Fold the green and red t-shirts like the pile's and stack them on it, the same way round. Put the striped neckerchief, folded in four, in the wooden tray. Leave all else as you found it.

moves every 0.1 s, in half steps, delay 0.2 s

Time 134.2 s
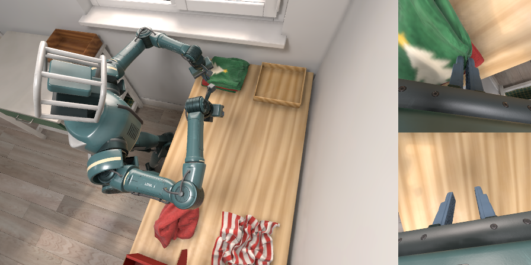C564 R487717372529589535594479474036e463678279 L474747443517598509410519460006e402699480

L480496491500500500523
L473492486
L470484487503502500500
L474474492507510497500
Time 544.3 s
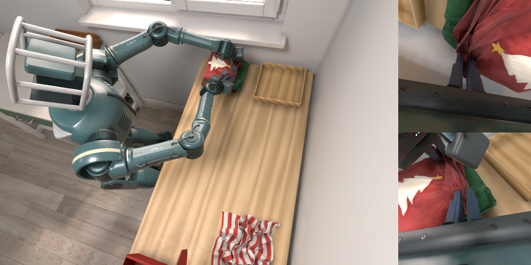C564 R506737434550552570580504440008e464687325 L515737464527584547404520519008e428674454

L500500500
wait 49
R504500498 L504500501
R505500496500500500507 L508500499500500500507
R509500494 L509500497
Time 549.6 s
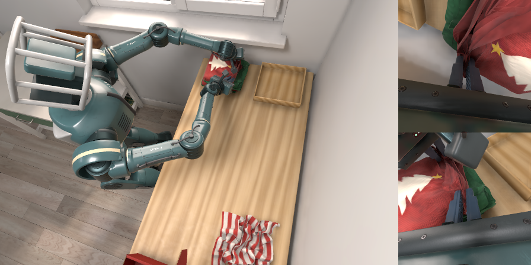C564 R506738434550552570580504440008e464688325 L516738463527584547404520519008e429674453

R509500494500500500510 L508500499500500500512
R506500495 L508500499
R506500495500500500507 L508500499500500500507
R506500495 L508500499
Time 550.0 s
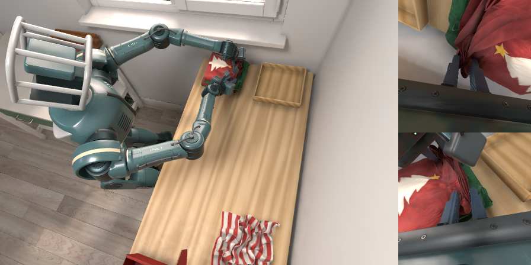C564 R508738432550552570580504440023e464687325 L517738463527584547404520519023e430675451

R508500496 L508500499
R511498498498500499500 L512500496500502497500
R516496499498500496500 L515500493497502493500
R522496500496500495500 L520498492495504489500
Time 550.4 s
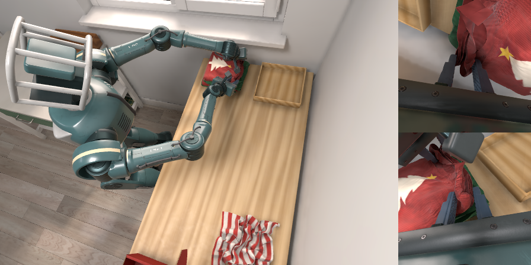C564 R509738431550552570580504440030e465687324 L519738463527584547404520519030e431676448

R528498498495500497503 L527498489494504488503
R535498495495500497500 L534500487493504485500
R538500490495500497500e500480514 L539500483493506483500
R541500487 L540500484493506483500
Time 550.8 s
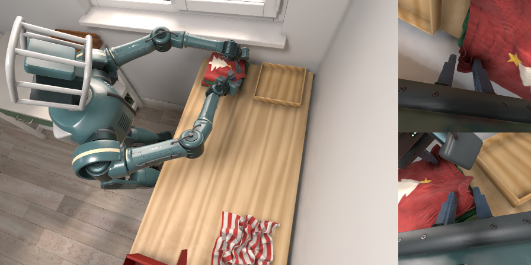C564 R514737431551552568580500440030e464685326 L523737461534584543406527520033e432676447

R541498487496500499500 L539500486493506483500
R531496487 L529496486493506485500
R518488488497502500500 L519488487494506488500
R507476483497502500500 L510474485492504490500
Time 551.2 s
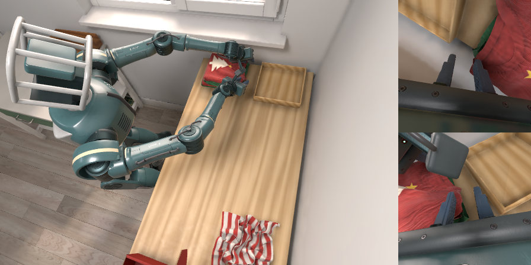C564 R522737428552553567580497440033e464682328 L532737458545581537411540522033e433679444

R503464478494502501500 L504462481490504493500
R499462473 L498460482492502497500
R493466475495500504500 L495464482494502498500
R493472475494500505500e504454481 L493470483493500500500
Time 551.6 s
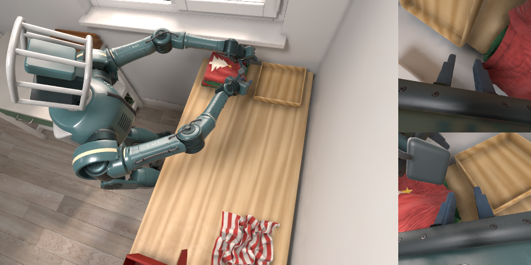C564 R525732425553555565579496439033e465676326 L534733454552580531415547522033e432676447

R490474476494500505500 L489470485492500501500
R486476475495500504500 L486470485493500503500
R484476474494500505500 L483472486495500504500
R483476476494500505500 L480474486493500503500
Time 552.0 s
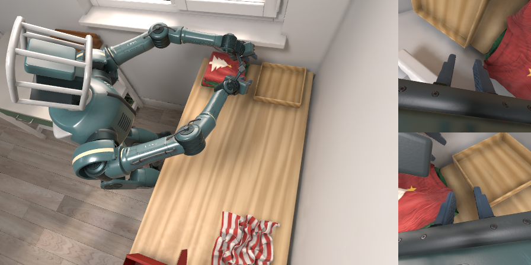C564 R523726420551559562579496439033e467668321 L533725450553581526415549520033e430672451

R481478475492500504500 L476476488492500504500
R477480474494500505500 L472474488492500504500
R473482472494500505500 L469476488495500504500e484474523
R471484472494500505500 L466478489495500504500
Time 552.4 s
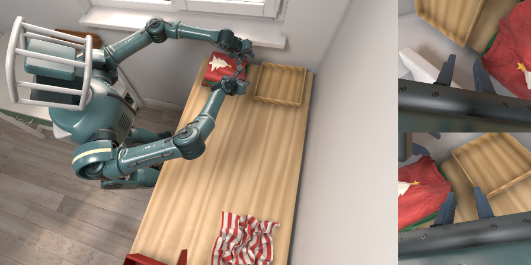C564 R519721414549564560579495440033e467661316 L529719448551583522414547518033e428668455

R469484474494500505500 L464480489493500503500
R470488477495500504500 L464482492493500503500
R473490479495500504500e495476482 L469486493495500504500
R480496484 L477490494
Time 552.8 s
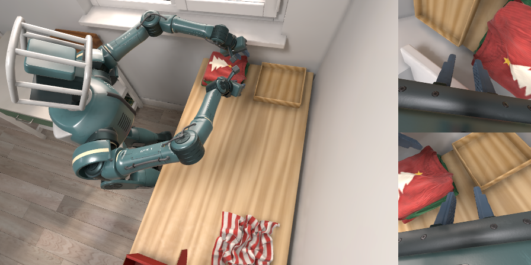C564 R513717408546568557580496440033e467656310 L521714445549585519413546516033e424664461

R486496488 L483494496497500500500
R492500494499500502500 L491498499
hold
hold
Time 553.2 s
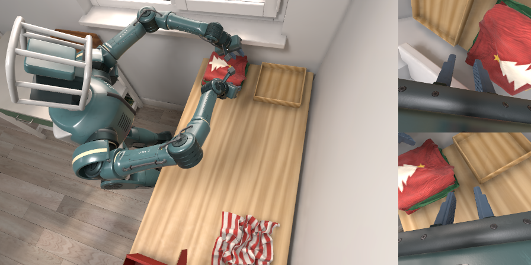C564 R508716405545570555580496440033e466652306 L516712444548586517412546515033e420662465

hold
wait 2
B500500497
B500500489
B500499476
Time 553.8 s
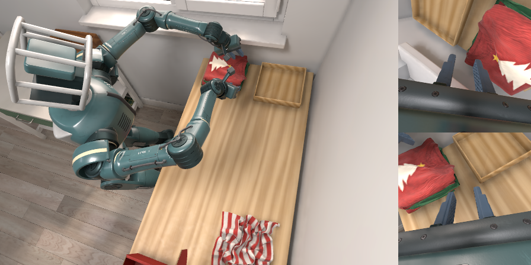C564 R508715405545571555580496440033e466652306 L516712444548586516412546515033e420662465

B501499463
B501499452
B501498443
B500498435
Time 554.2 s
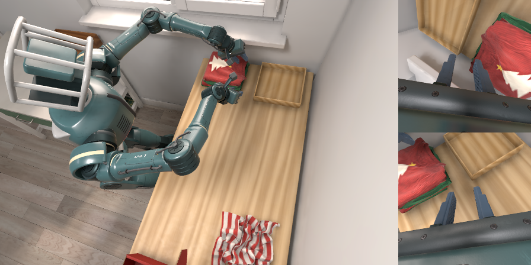C564 R511715395548571552576496435033e463652300 L521712434549586513413546520033e427662461

B500498429
B501498424
B501497422
B501497422
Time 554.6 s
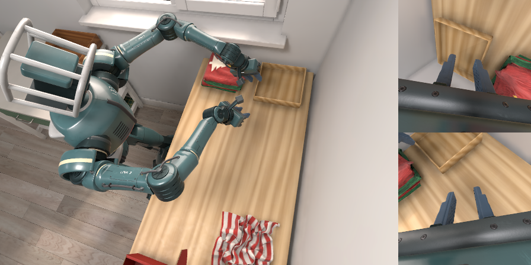C564 R516715366557571542562496422033e450652281 L533712403550587504419546536033e446662447

B501497424
B501498428
B501498434
B500499443
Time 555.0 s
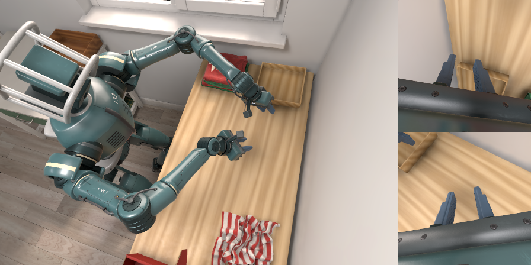C564 R515715330565570528543496410033e432652262 L540712361550587492429545554033e465662424

B500499453
L499500502500500500500 B500499463
B501499475
B501499488
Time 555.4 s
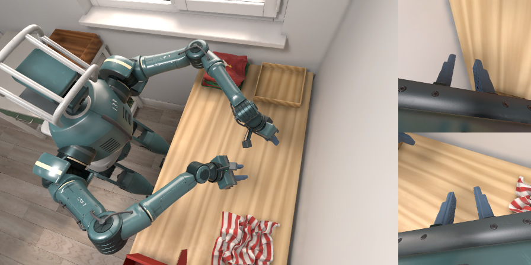C564 R508715303569570516526496404033e414652251 L539712330547587484440545565033e475662405

hold
hold
hold
hold
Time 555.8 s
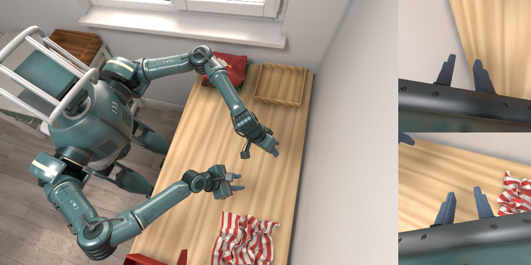C564 R506715296570571513522496402033e410652249 L537712321547587482443545568033e478662399

hold
R500506500e500506500 L500506500e500506500
R500520500e500520500 L500520500e500520500
R500538500e500536500 L500538500e500536500
R500550500e500546500 L500550500e500546500
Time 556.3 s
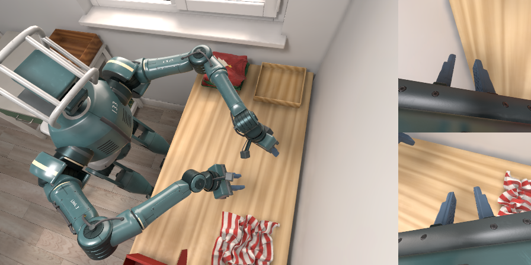C564 R506716296570570513522496402033e410653249 L537712322547587482443545568033e478662399

R500554500e501552498 L500554500e500550500
R500550500e501548498 L500548500e500546500
R500542500e500542500 L500542500e500542500
R500536500e499538502 L500534500e500538500
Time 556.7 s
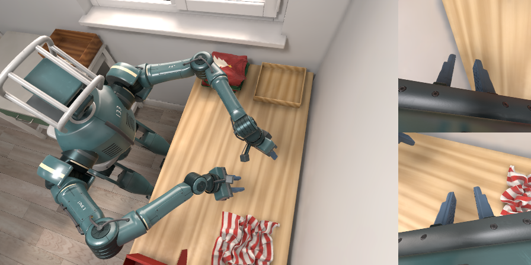C564 R506726296570571513522496402033e410662249 L537722322547587482443545568033e478671399

R500524500e497528500 L500524500e500530500
L500508500
hold
hold
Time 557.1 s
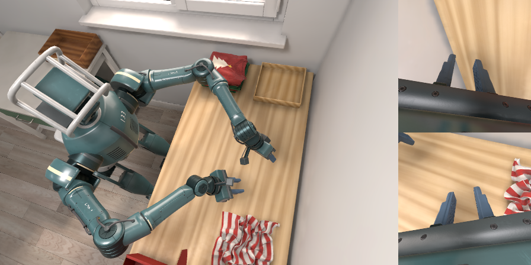C564 R506734296570571513522496402033e410670249 L537730322547587482443545568033e478679400

hold
hold
R484498499499498502500 L496502495499498502500
R466494496499496504500 L489504488498496506500
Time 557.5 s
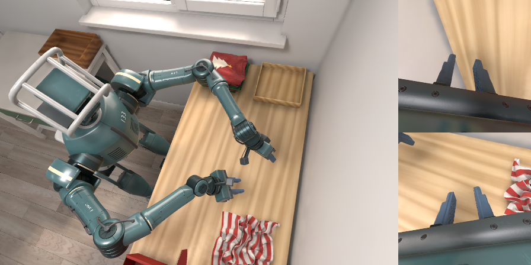C564 R506733296570571513522496402033e410670249 L537730322547587482443545568033e478680399

R450488492498496506500 L482506480498494510500
R436486490497494508500 L476508476496492512503
R426486487496492509500 L470510469495492514500
R420486486495490511503e450468470 L466510464495492514500
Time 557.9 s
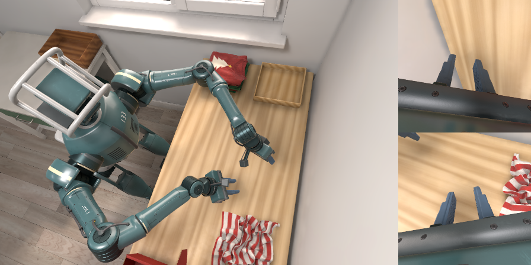C564 R499732296568572514524496403033e406668246 L535730319543588482439544566033e478680397

R418484484495490514500 L463512462494490515500
R418484484495490514500 L461512461494488515500
R420486486496492512500 L461514458494490515500
R423486485495492511500 L459514457494490515503
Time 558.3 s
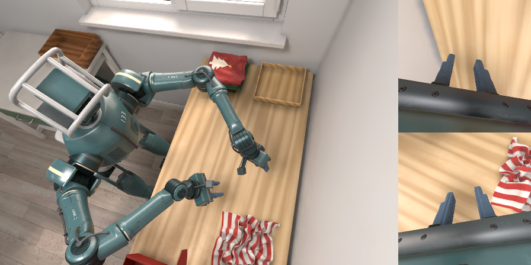C564 R483729293561578516530495405036e395662239 L528733312535592481430539560036e478681392

R425484485495490511500 L458514456494490515500
R427484483495490514503 L457514453494490515500
R429486482495490514500 L457516453493490517500
R431488484495490514500e448492483 L455516452495490518500
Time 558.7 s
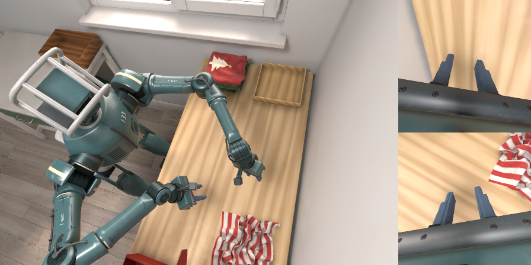C564 R466725290554583517537495407036e383659233 L519735303526595480422533553039e477683384

R433488485495490514500 L454516451493488520500
R434486483494488515504 L449516447492486521504
R437486483493486517500 L449518447492486521500
R439488482495486518500 L447516443491486523500
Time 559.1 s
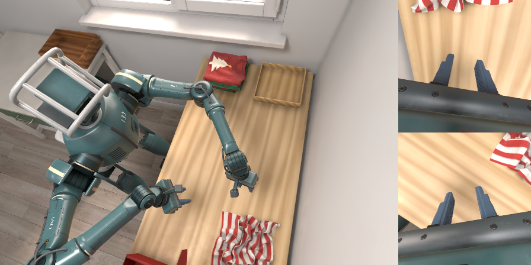C564 R451722287544588517544495410039e372658229 L509739293514596477414523545039e475686376

R441488483495488518500 L443518441491486523500
R444488483494488515500 L445520440492486521503
R450490485494488515500 L450518446492488519500
R459492486495490514503 L457514453494490515500
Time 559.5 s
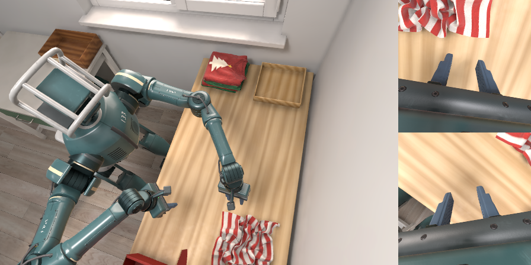C564 R438719283532593518553498415043e363659226 L497742281500596473407510535043e472690367

R472494491496494509500 L468510466495492511500
R481496492497496505500 L477508477497494508500
R491498496 L490504490
L498500496499500502500
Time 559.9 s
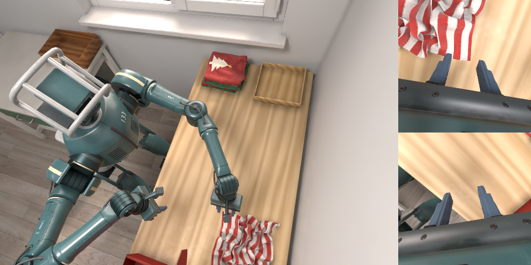C564 R429718281522596516560500420046e358660225 L488746271491595469404500527046e468693360

L500500500
hold
hold
L500502500
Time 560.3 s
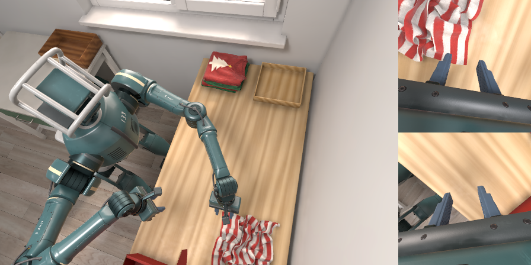C564 R427717280521597515560500420046e358660225 L486746270489594468403498526046e467694359

L500516500
L497532500
L497540500
L497540500
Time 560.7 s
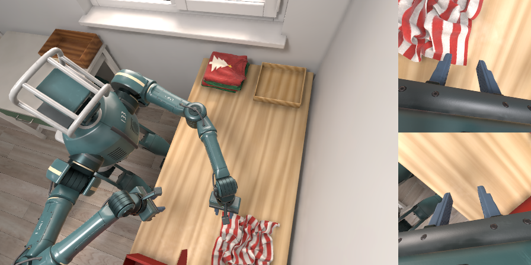C564 R427717280521597516560500420046e358660225 L486748270489594468403498526046e467694359

L497538500
L497536500
L497526500
L499514502
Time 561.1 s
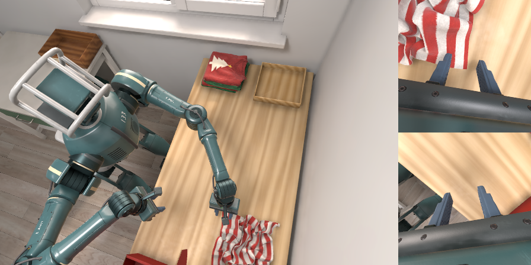C564 R427717280521597516560500420046e358660225 L486757270489594468403498526046e467699359

L500508500
L500506500
L500508500
hold
hold
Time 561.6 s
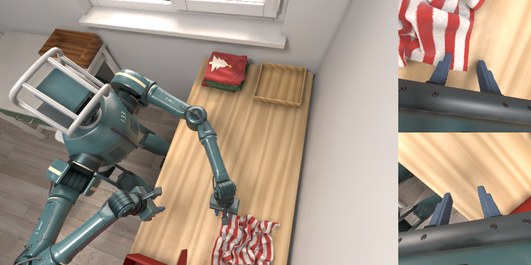C564 R427717280521597515560500420046e358660225 L485760270490594467403498526046e466701359

L500508500500500500497
L502506501
L503506500502500501493
L503506500
L503506500502502501497
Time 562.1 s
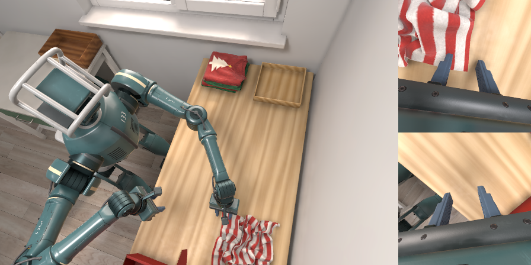C564 R427717280521597515560500420046e358660225 L486760270490594467403499526043e467701359

L504508501
L504506501499500502496
L506506499
L503508500502500501496
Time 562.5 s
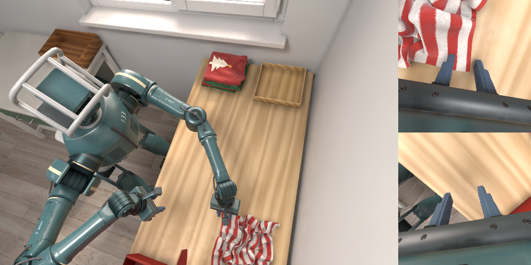C564 R427717280521597515560500420046e358660225 L486760270490594467404499526035e466701358

L503508500
L503508500502500501496
L504506501
L503506500502500501497
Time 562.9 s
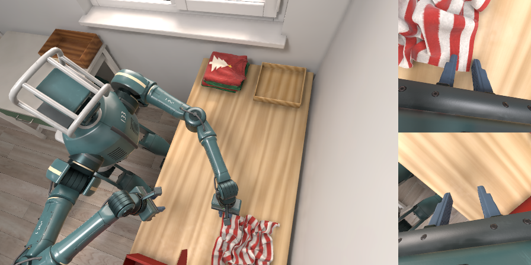C564 R427717280521597515560500420046e358660225 L487760269490594467404499526027e465701357

L506506499
L506508499500500500496
hold
L503506500502500501492
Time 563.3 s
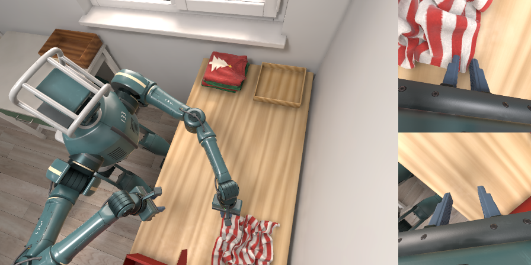C564 R427717280521597515560500420046e358660225 L488760269490594468404499526020e465701356

L507506497502500501492
L507506497
L506506499500500500495
hold
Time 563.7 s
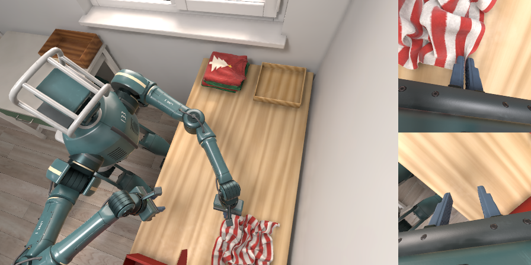C564 R427717280521597515560500420046e358660225 L489760269490594468404499526005e464700355

hold
hold
L499508502
hold
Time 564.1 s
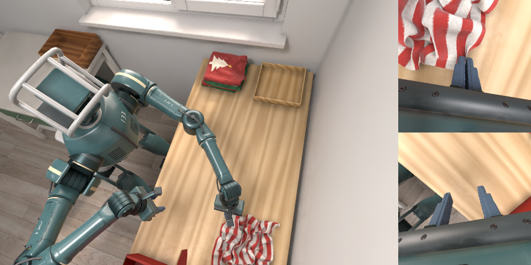C564 R427717280521597515560500420046e358660225 L490760269490594467404499526002e463701354

hold
L501500508
L500492517502502501500
L501480530500504500500
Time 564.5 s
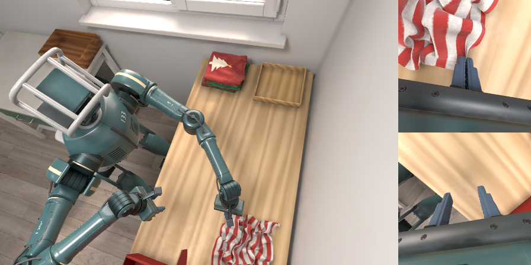C564 R427717280521597515560500420046e358660225 L490760269490594467404499526002e464701355

L501472537500506500500
L501476547500506500500
L502482550500508500500
L503488556500510500500
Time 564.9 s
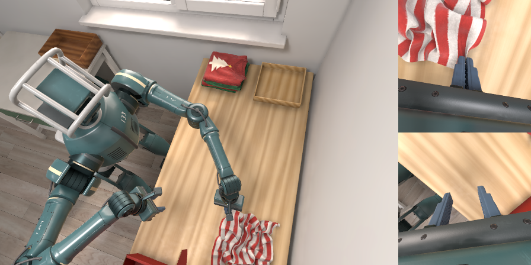C564 R427717280521597516560500420046e358660225 L490756274490594468404499529002e469699362

L503492556502510501500
L503496558503510500500
L503496558503510500500
L504498561502510501500
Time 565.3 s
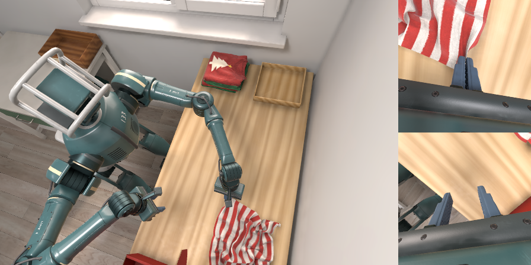C564 R427717280521597516560500420046e358660225 L491753286488594468406500535002e474698375

L504496561502512501500
L505498562502512501500
L505498562503510500500
L505498562503510500500
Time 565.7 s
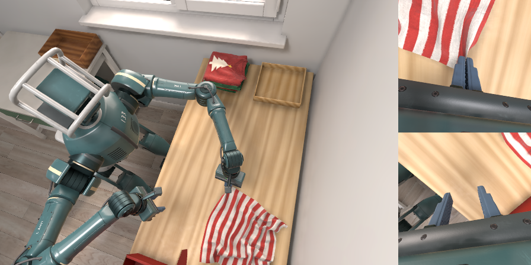C564 R427717280521597516560500420046e358660225 L492752299486594470409500542002e477697387

L505498562502510501500
L505500562502510501500
L508500562502510501500
L509498560501510498500
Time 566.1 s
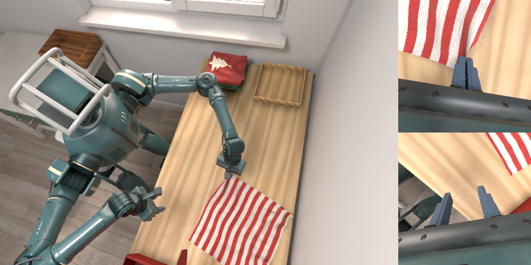C564 R427717280521597516560500420046e358660225 L494752312484595473413499549002e478697399

L509500560501512498500
L509500560503512500500
L510500558503510500500
L510500558503510500500
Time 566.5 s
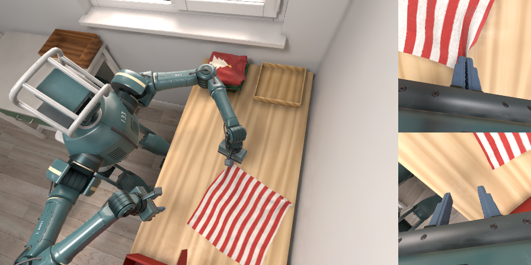C564 R427717280521597516560500420046e358660225 L496752325483595475417500555002e478697410

L509500560503510500500
L509500560503512500500
L512500560503512500500
L512500560503510500500
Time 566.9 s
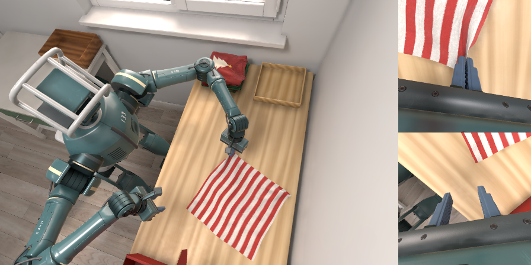C564 R427717280521597516560500420046e358660225 L498751338482596477421499562002e476697419

L512502560501510498500
L512502560501512498500
L512500557503510500500
L511500551503508500500e488492528
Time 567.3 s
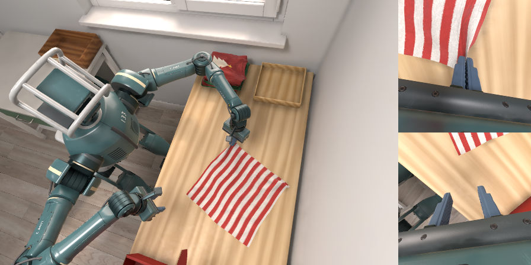C564 R427717280521597516560500420046e358660225 L501752350481596480426499568002e473696427

L509500543500508500500e488492524
L507500532500506500500
L505500521503504500500
L505502511
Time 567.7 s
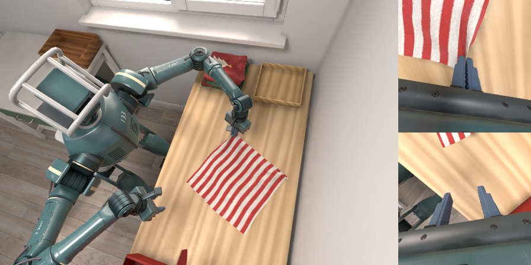C564 R427717280521597516560500420046e358660225 L503751361480596482431499573002e471695433

L502500504500502500500
hold
hold
hold
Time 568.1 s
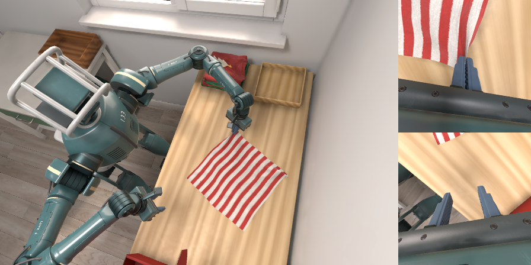C564 R427717280521597516560500420046e358659225 L504752364480597483433499574002e470695434

R506504512500498500500
R514510525
R524518536502496501500
R528524547502494501500
